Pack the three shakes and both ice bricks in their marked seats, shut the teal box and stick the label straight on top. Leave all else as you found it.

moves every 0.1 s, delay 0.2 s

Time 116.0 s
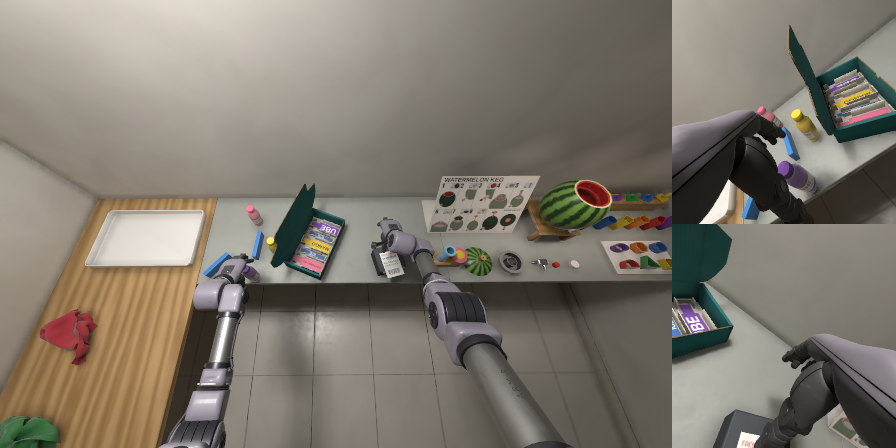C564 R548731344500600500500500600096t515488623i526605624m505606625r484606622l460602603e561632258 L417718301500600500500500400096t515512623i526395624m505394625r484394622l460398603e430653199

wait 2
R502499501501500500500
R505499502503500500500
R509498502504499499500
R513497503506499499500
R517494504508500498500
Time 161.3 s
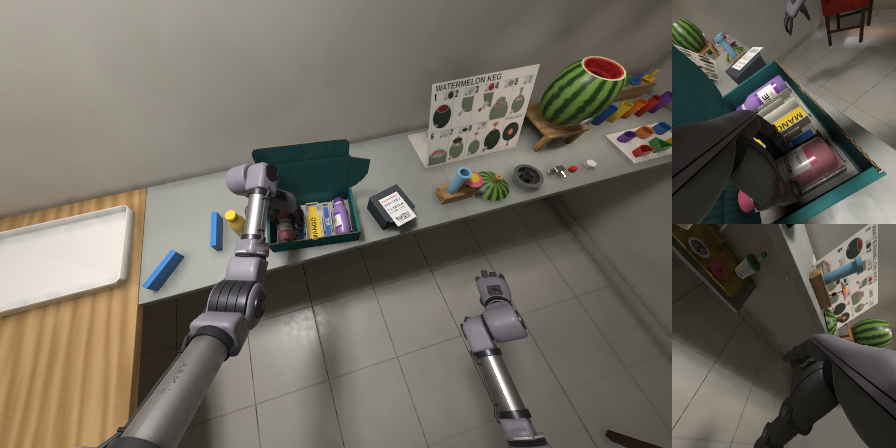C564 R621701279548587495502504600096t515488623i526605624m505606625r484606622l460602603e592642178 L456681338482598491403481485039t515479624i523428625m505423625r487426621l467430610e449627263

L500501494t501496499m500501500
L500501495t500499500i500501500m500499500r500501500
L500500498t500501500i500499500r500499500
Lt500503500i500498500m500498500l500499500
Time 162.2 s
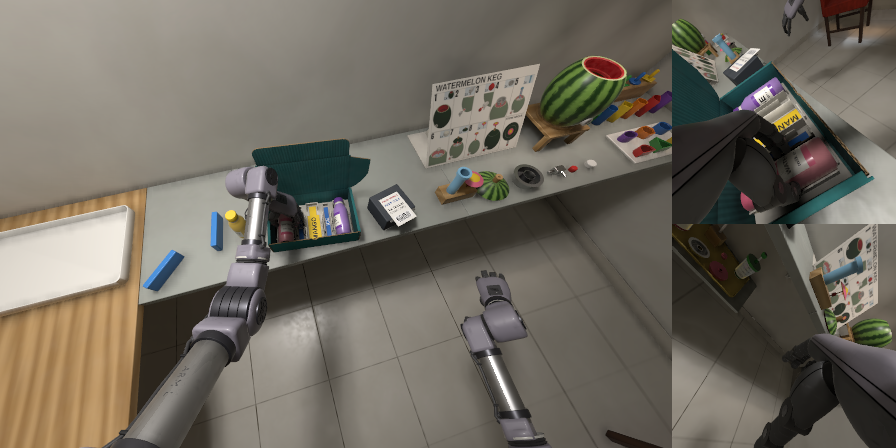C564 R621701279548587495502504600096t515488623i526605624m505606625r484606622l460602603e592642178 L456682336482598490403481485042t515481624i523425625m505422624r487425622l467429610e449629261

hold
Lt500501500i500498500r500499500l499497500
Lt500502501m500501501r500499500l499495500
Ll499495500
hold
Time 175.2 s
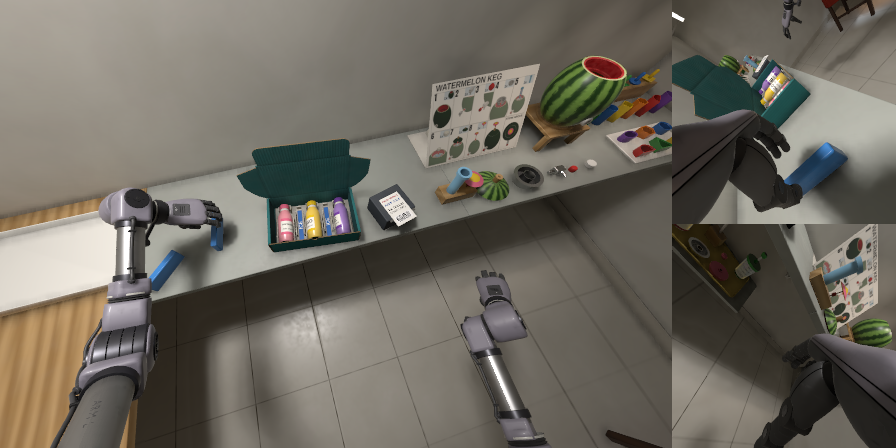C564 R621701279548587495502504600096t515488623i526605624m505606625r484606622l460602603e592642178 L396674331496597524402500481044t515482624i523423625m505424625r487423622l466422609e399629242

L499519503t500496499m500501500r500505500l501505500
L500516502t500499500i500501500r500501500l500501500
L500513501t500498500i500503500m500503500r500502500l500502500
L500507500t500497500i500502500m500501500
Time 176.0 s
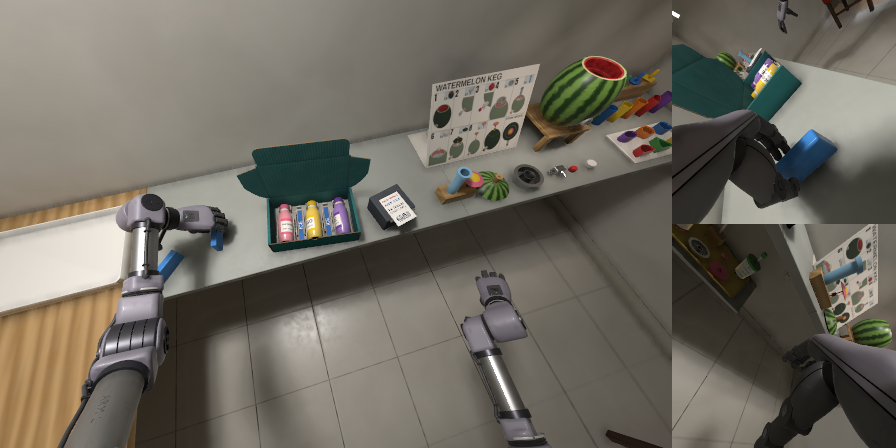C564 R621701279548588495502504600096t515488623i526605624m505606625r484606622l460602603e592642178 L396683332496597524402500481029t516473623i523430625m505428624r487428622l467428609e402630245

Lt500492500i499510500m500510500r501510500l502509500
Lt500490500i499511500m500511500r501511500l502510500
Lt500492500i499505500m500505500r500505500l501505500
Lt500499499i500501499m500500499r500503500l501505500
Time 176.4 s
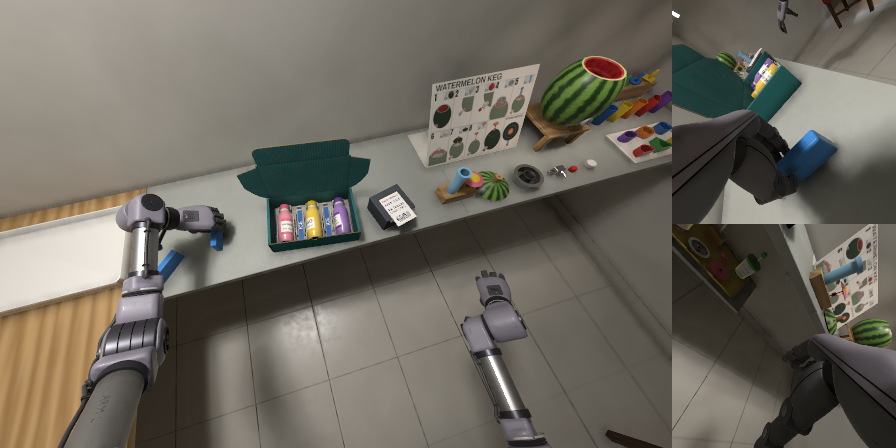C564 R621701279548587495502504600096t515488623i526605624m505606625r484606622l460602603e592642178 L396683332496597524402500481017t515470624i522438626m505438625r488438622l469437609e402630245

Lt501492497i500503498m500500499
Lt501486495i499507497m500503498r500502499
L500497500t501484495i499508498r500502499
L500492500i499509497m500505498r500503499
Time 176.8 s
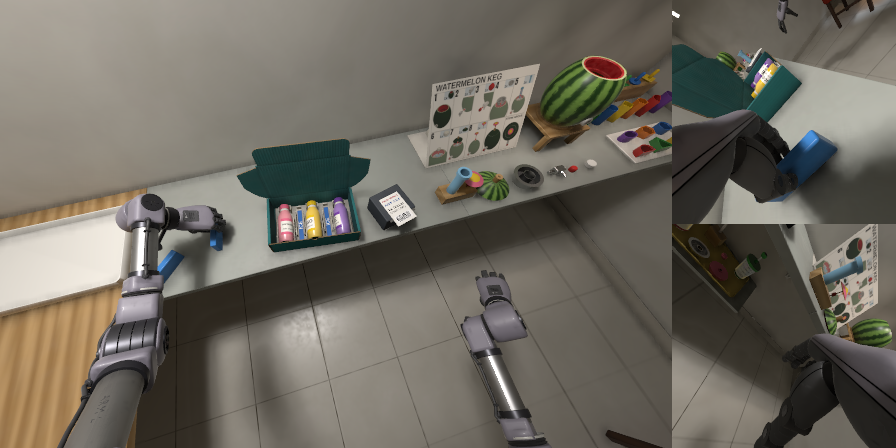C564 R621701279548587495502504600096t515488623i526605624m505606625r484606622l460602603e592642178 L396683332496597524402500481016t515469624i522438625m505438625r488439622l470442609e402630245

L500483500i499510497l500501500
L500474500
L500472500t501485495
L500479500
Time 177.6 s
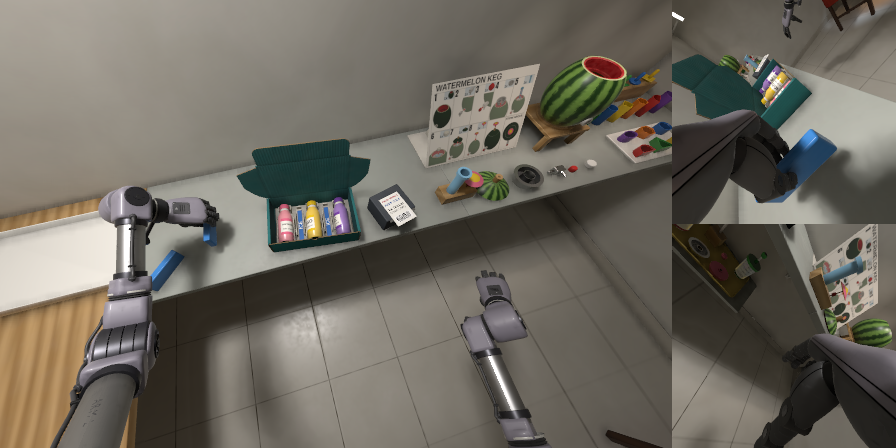C564 R621701279548587495502504600096t515488623i526605624m505606625r484606622l460602603e592641178 L396671331496597524402500481015t515468624i522438625m505438625r488439622l470443609e399628243

L504496501
L511491501
L527486502501501499500
L542483502502501497500
L555481502503501495500
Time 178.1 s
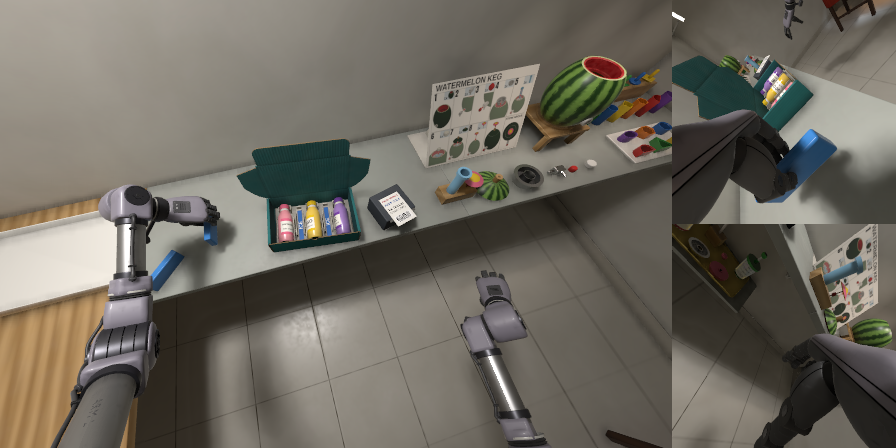C564 R621701279548588495502504600096t515488623i526605624m505606625r484606622l460602603e592642178 L401668332496597524402501482015t515468624i522438625m505438625r488439622l470443609e400630243

L562481500503501494500
L564482499504502494500
L564485499504503493500
L564489502504504491500
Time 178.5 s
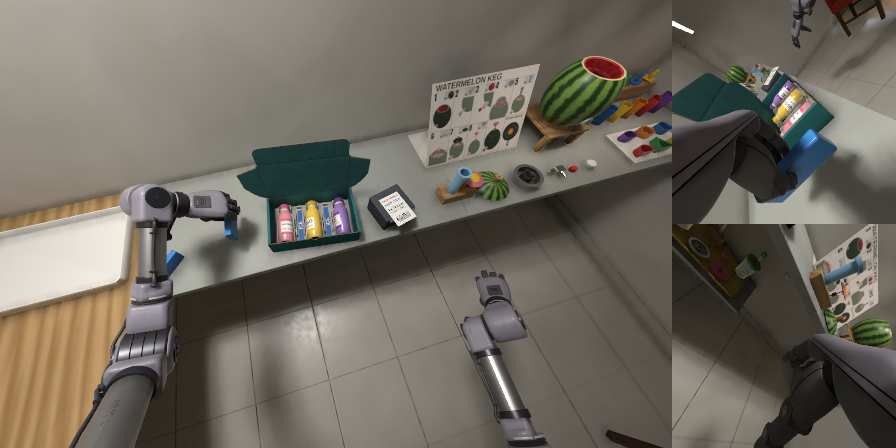C564 R621701279548587495502504600096t515488623i526605624m505606625r484606622l460602603e592642178 L423661332502596528402507483015t515468624i522438625m505438625r488439622l470443609e411637241

L563494505504505490500
L560503511505506491500
L553511515505506492500
L539520514505504493500
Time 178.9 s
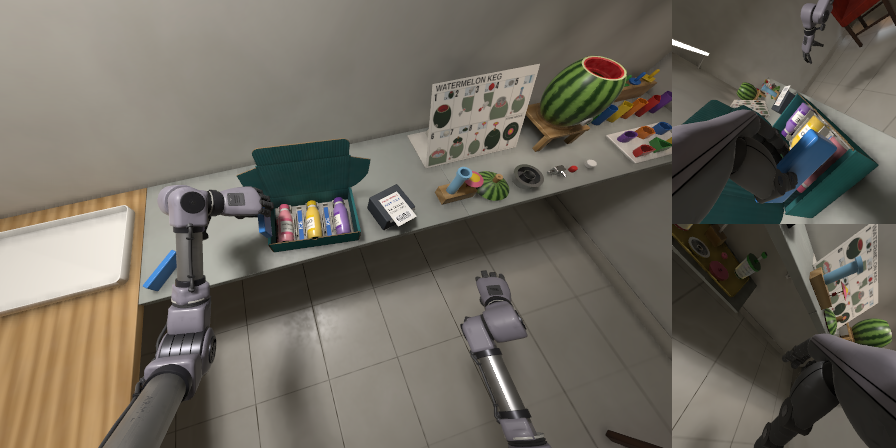C564 R621701279548587495502504600096t515488623i526605624m505606625r484606622l460602603e592642178 L450657333516593533403520490015t515468624i522438625m505438625r488439622l470443609e429641243

L522525510503501496500
L509524505
L502516502501499499500
L500508500
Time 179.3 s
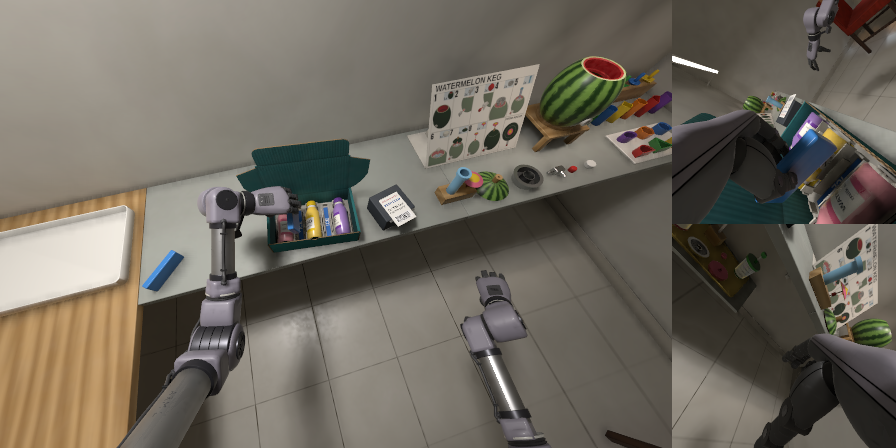C564 R621701279548587495502504600096t515488623i526605624m505606625r484606622l460602603e592642178 L464666339524590537404528496015t515468624i522438625m505438625r488439622l470443609e438642244

hold
hold
hold
L500505501500501500500
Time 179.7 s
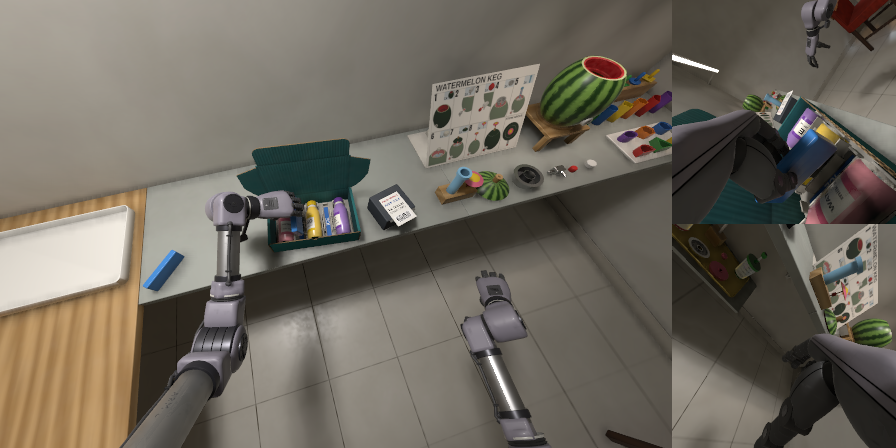C564 R621701279548587495502504600096t515488623i526605624m505606625r484606622l460602603e592641178 L465669339525589538404529495015t515468624i522438625m505438625r488439622l470443609e438642244

L500511500499501500500
L499516500
L499517499499500501500
L499514497
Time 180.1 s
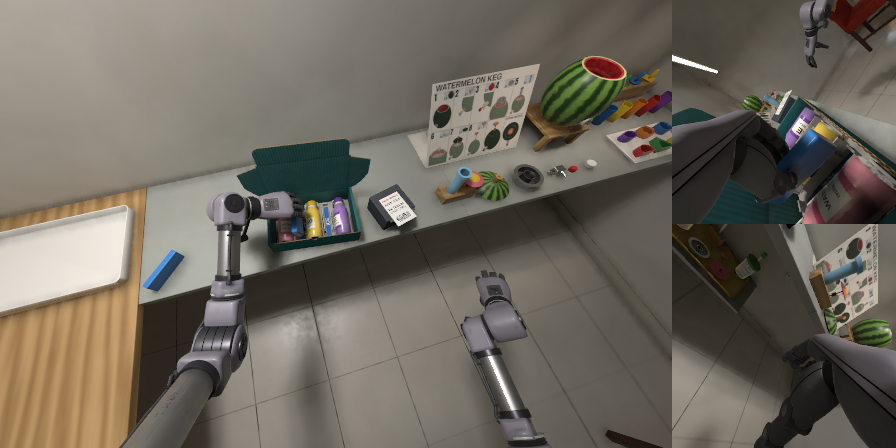C564 R621701279548587495502504600096t515488623i526605624m505606625r484606622l460602603e592642178 L465672339525589537404529496015t515468624i522438625m505438625r488439622l470443609e438642244

L499508496499500501500
L502505496498500507500
L506505498497499514500
L510506501495499515500
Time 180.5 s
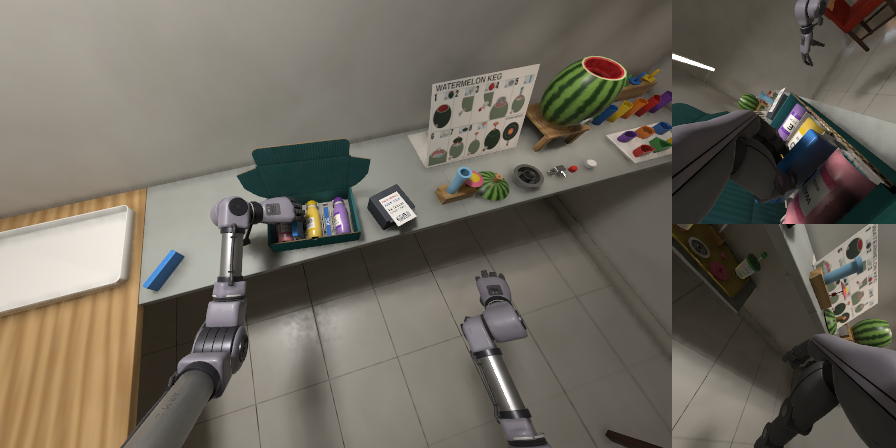C564 R621701279548587495502504600096t515488623i526605624m505606625r484606622l460602603e592641178 L464677338523591536404527495015t515468624i522438625m505438625r488440622l470443609e439642243

L509507503493499514500
L506507504492499511500
L504507504492500508500t500489497i500507498m500502500
L502505502494500504500t500496499i500502499m500501500r500501500
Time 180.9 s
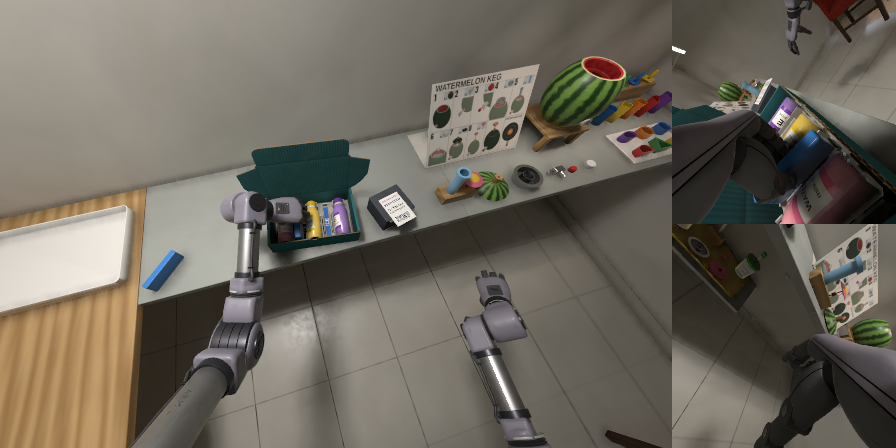C564 R621701279548587495502504600096t515488623i526605624m505606625r484606622l460602603e592642178 L467680338504596529400507493015t515469624i522438625m505439625r488440622l470443609e450639248

L501501501t500501500i500499500m500499500r500499500
Ll500499500
Lt500501500i500499500r500499500l500498500
L500500500i500499500m500499500r500499500
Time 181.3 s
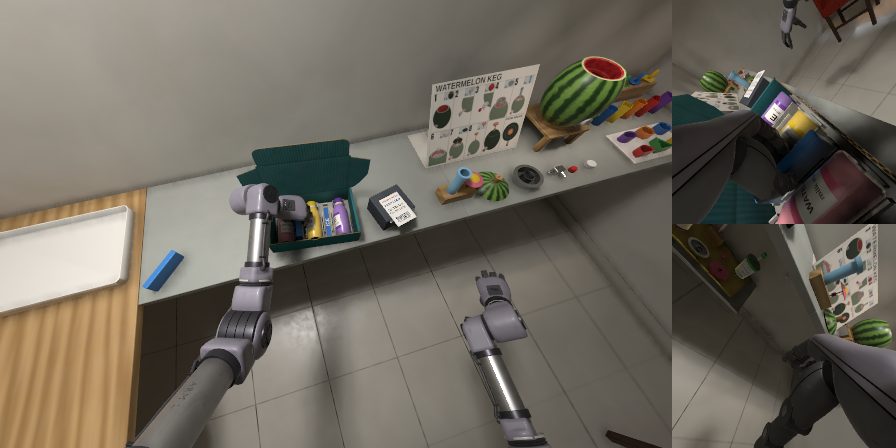C564 R621701279548587495502504600096t515488623i526605624m505606625r484606622l460602603e592642178 L468682339499597523400501493018t515471624i522437625m505437625r488439622l470443609e451637251

Lt500503500i500497500m500497500r500497500l499496500
Lt500504500i500497500m500496500r500496500
Lt500503500i500496500m500496500r500496500l499496500
Lr500495500l499495500
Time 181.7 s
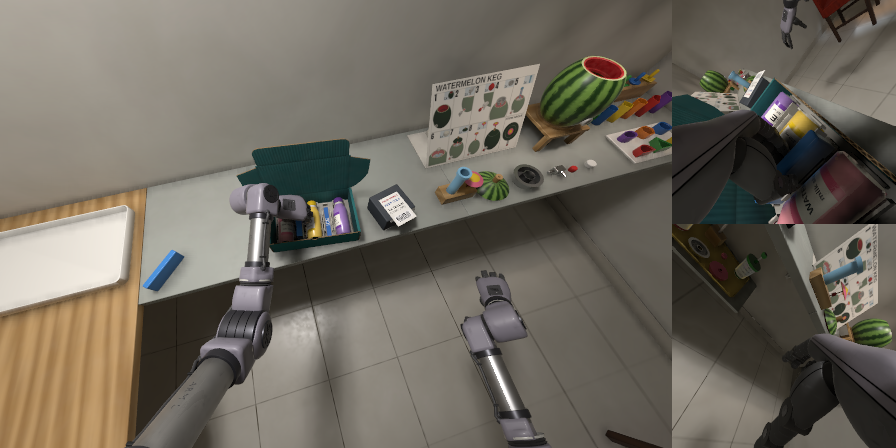C564 R621701279548587495502504600096t515488623i526605624m505606625r484606622l460602603e592642178 L468682339499597523400501493022t515472624i522435625m505436625r488437622l469440609e451637250

Ll498493500
Lm500499500
hold
hold
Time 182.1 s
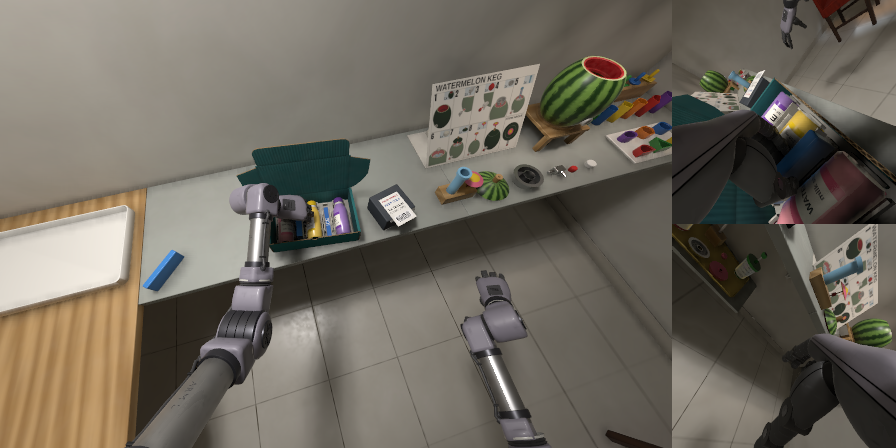C564 R621701279548587495502504600096t515488623i526605624m505606625r484606622l460602603e592642178 L467682339499597523400501493027t515474624i522432625m505433625r487432622l468433609e451637250

L500495499
L500488498500499500500t500502500i500498500m500498500r500498500l500498500
L496476497499496500500t500506500i501495500m500494500r500495500l499495500
L488466494497490501500t500509500i501491500m500491500r499492500l498492500
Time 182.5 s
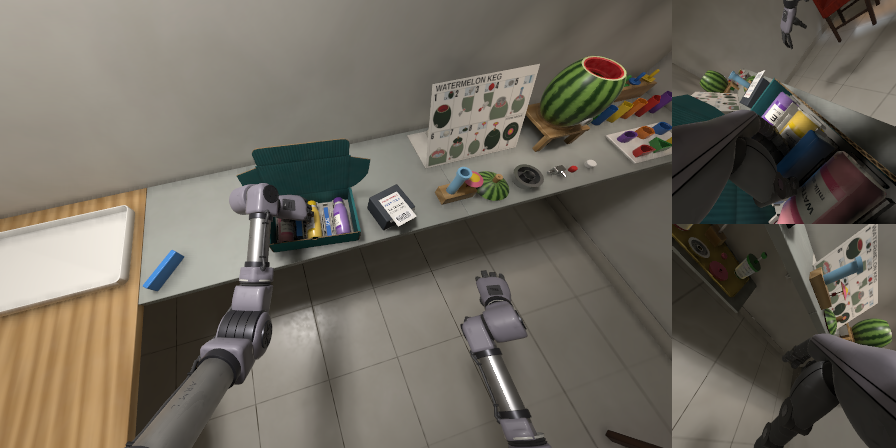C564 R621701279548587495502504600096t515488623i526605624m505606625r484606622l460602603e592642178 L467679339499597523400501492028t515475624i522431625m505432625r487431622l467431609e452638250

L470465491494478503500
L454472487491467503500l499496500
L444478483491461502500i500499500
L443483480491460501500
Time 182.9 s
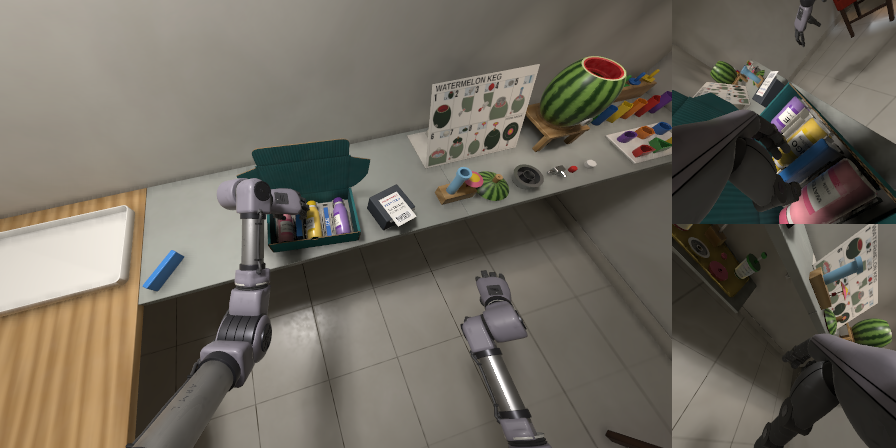C564 R621701279548588495502504600096t515488623i526605624m505606625r484606622l460602603e592642178 L459667336492598516405498470044t515482624i523423625m505423625r487423622l466423609e448640247

L442485479492459501500
L443487478493460500500
L443490477495460499500
L442492477495460499500
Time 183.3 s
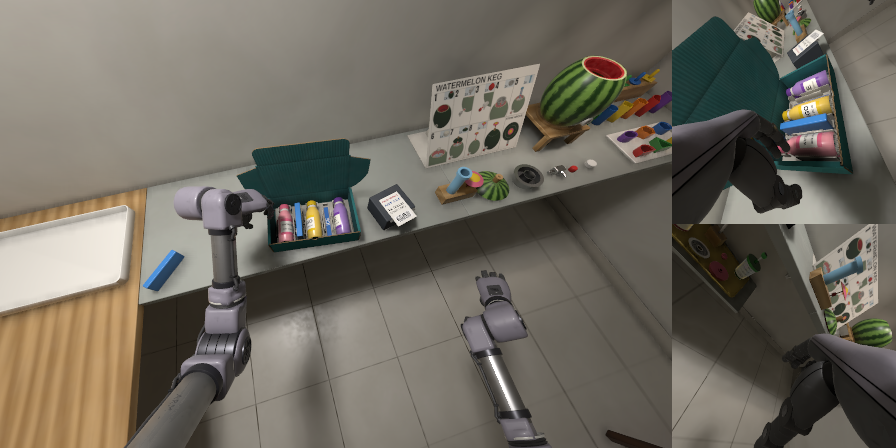C564 R621701279548588495502504600096t515488623i526605624m505606625r484606622l460602603e592641178 L435660327487599498436490423046t515483624i523423625m505423625r487423622l466422609e434644239

L443494477496460499500
L445496478497461499500
L444500478499460500500
L444502478500461500500
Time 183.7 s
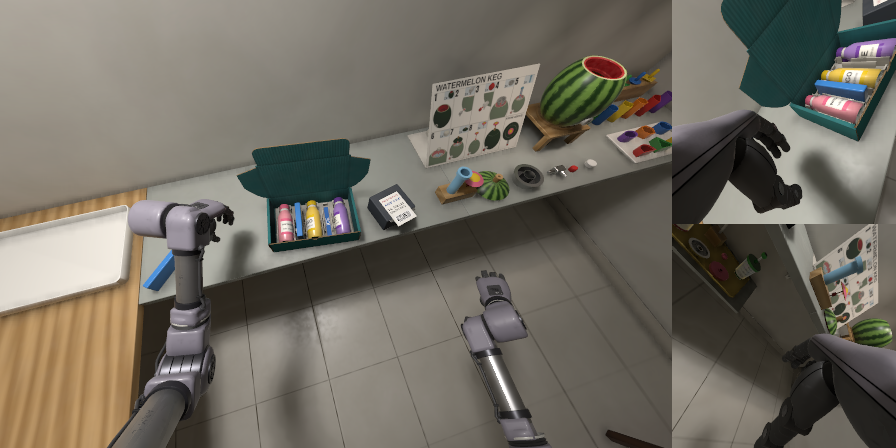C564 R621701279548588495502504600096t515488623i526605624m505606625r484606622l460602603e592641178 L408657316495599485495485401046t515483624i523423625m505423625r487423622l466422609e414644229

L445504479501462501500
L444507480502461501500
L445512480504460502500
L447515480506461504500
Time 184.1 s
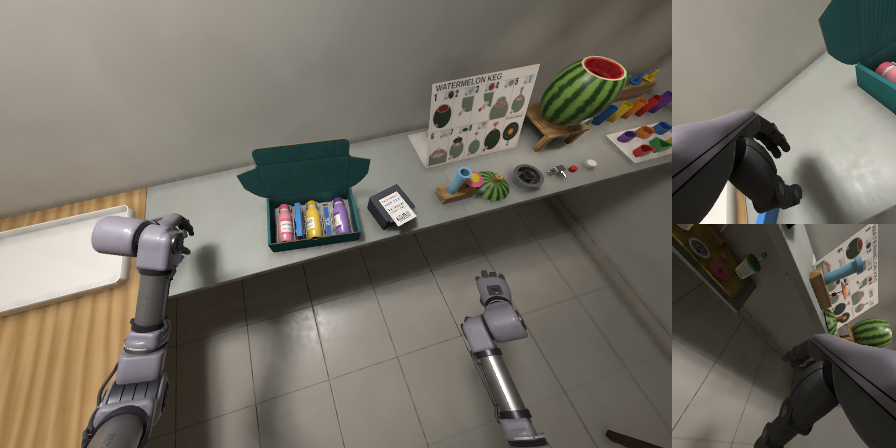C564 R621701279548588495502504600096t515488623i526605624m505606625r484606622l460602603e592641178 L388658308502599485543486411046t515483624i523423625m505423625r487423622l466422609e396638217

L452519479507464505500
L460521481508470505500
L475520487506480504500
L488515493503489502500
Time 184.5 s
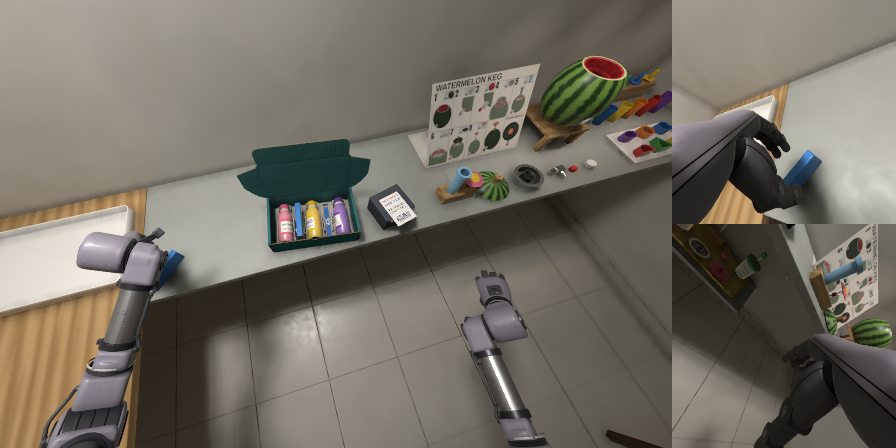C564 R621701279548588495502504600096t515488623i526605624m505606625r484606622l460602603e592641178 L366664300503600495583495444046t515483624i523423625m505423625r487423622l466422609e388634207

L497508498501496501500
hold
hold
L500500500500500500500
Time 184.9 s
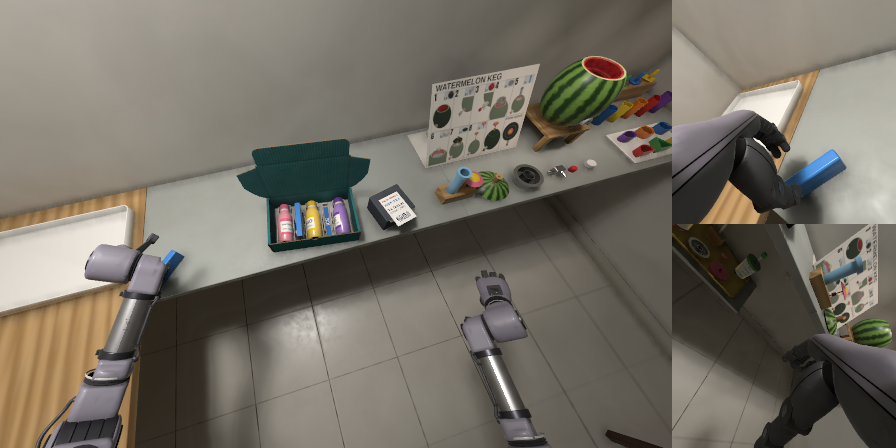C564 R621701279548587495502504600096t515488623i526605624m505606625r484606622l460602603e592642178 L361670297500600500590500457046t515483624i523423625m505423625r487423622l466422609e389635205

L501501500
L501505500
L500510500t500499500i500501500m500501500r500501500l500501500
L500516500t501495500i500502500
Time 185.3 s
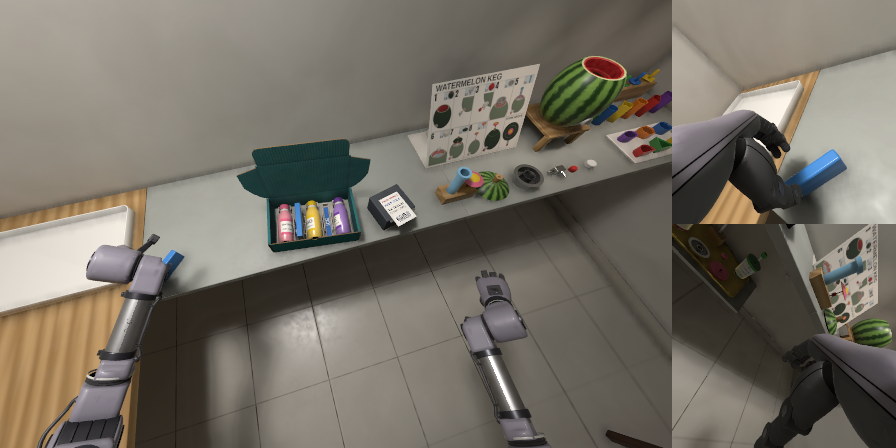C564 R621701279548587495502504600096t515488623i526605624m505606625r484606622l460602603e592642178 L361671297500600500590500457046t515483624i523423625m505423625r487423622l466422609e390635205

L500520500t500499500i500501500r500502500
L500522500r500503500l501503500
L500521500t500496500i500503500m500501500r500505500l501505500
L500516500t500500501i500501500r500502500l500501500
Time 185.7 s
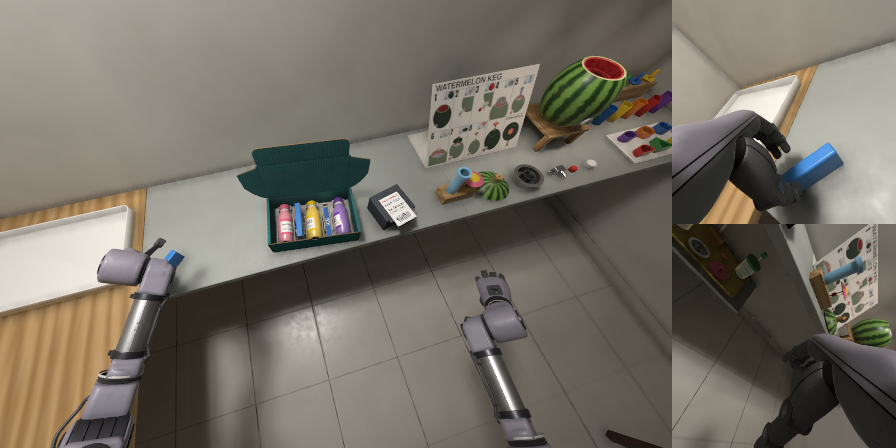C564 R621701279548587495502504600096t515488623i526605624m505606625r484606622l460602603e592642178 L361678297500600500590500457043t515481624i523424625m505424625r487425622l466424609e394638205

L501512500t500497500i500504500m500504500r500502500l500502500
L500506500t500497500m500502500
L500502500t501489498i500506499m500503500
Lt500499500i500501500
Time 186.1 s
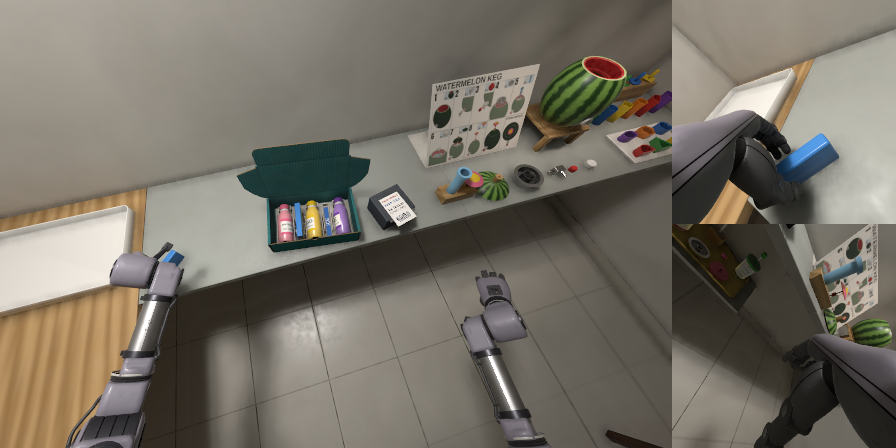C564 R621701279548587495502504600096t515488623i526605624m505606625r484606622l460602603e592642178 L361683297500600500590500457037t515479624i523428625m505426625r487428622l466427609e396640205

Lt500498500i500503500m500505500r500504500l501504500
Lt499498501i499505500m500508500r501507500l502507500
Lt500492500i499509500m500510500r501510500l502510500
Lt500490500i499511500m500511500r501511500l502510500
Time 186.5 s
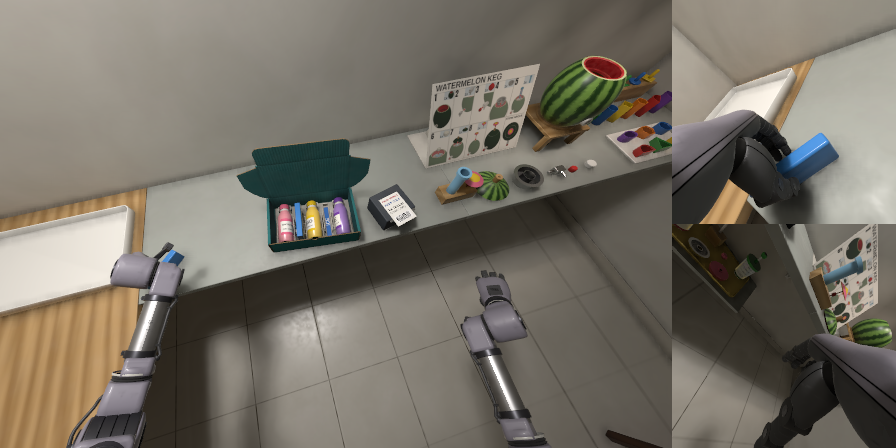C564 R621701279548587495502504600096t515488623i526605624m505606625r484606622l460602603e592642178 L361683297500600500590500457028t515474624i522432625m505431625r487431622l467431609e396640205

Lt500498500i500501500m500501500r500505499l501505500
Lt501493498i500501499m500500499r500503499
Lt501486495i500504498m500500498
Lt501484494i499507497m500503498
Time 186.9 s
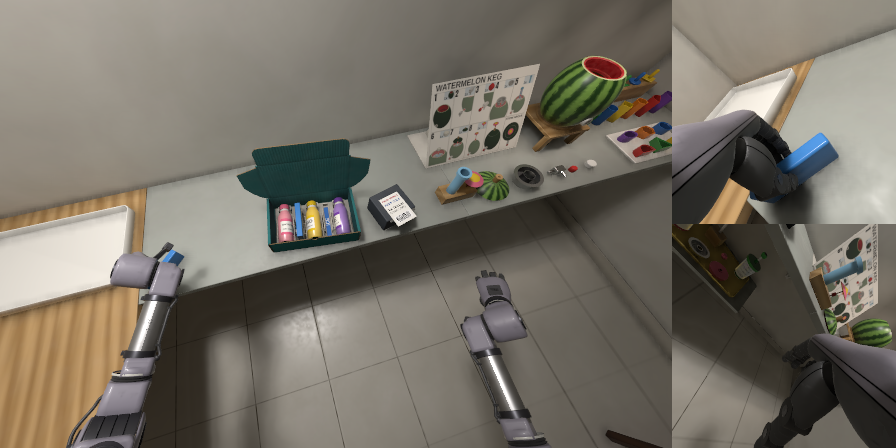C564 R621701279548587495502504600096t515488623i526605624m505606625r484606622l460602603e592642178 L361683297500600500590500457018t515470625i522437625m505437625r488439622l469439609e396640205

L500497500t501485495i499509497m500505499l500501500
L500492500i499510497r500503499l500502500
L500483500
L499474501
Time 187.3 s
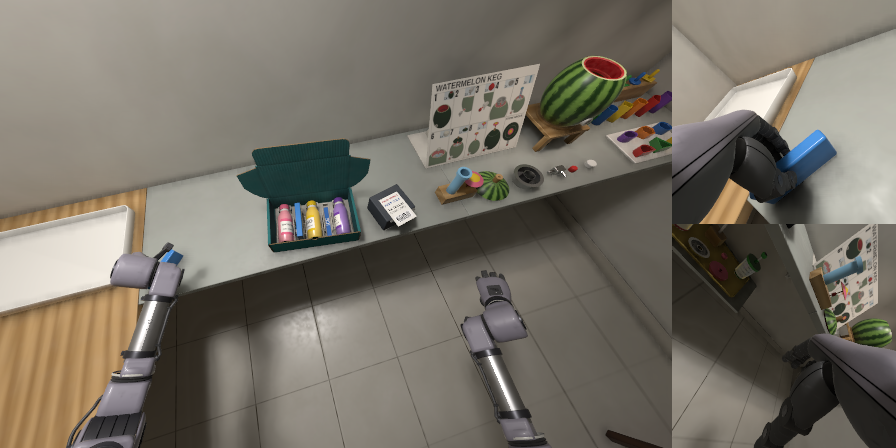C564 R621701279548587495502504600096t515488623i526605624m505606625r484606622l460602603e592641178 L361682297500600500590500457015t515467623i522437625m505437625r488438622l469440609e396639205

L499472501
L500479500
L500487500
L500495500
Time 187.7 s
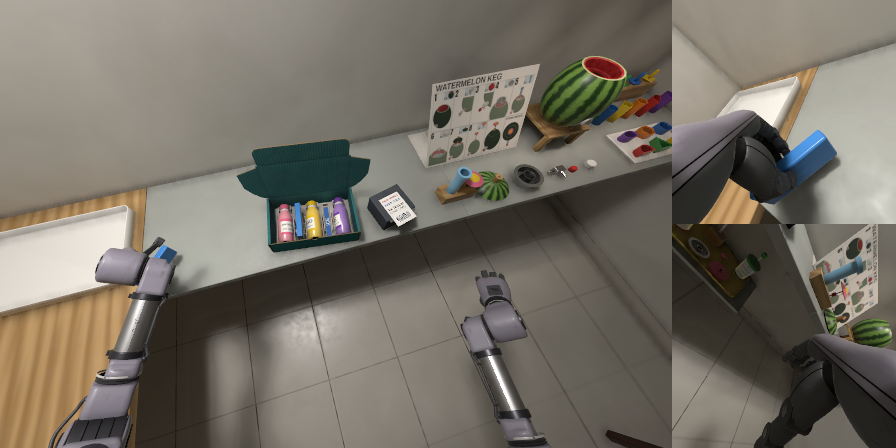C564 R621701279548588495502504600096t515488623i526605624m505606625r484606622l460602603e592641178 L361672297500600500590500457015t515468624i522437625m505438625r488439622l469441609e391636205

hold
hold
L503495502500502500500
L509490504499505499500
L523484511497512498500
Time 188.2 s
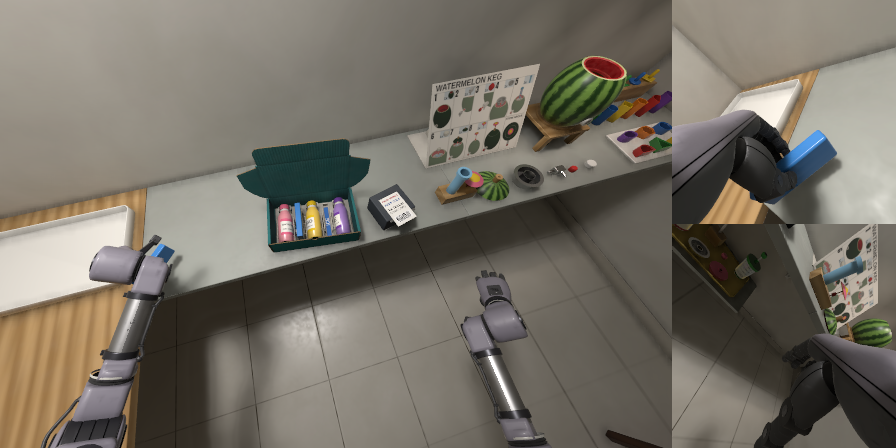C564 R621701279548587495502504600096t515488623i526605624m505606625r484606622l460602603e592642178 L361671297500600500590500457015t515468624i522437625m505438625r488439622l469441609e390635205

L538481517495520496500
L552481520494528494500
L559484519494532493500
L562487517495533493500
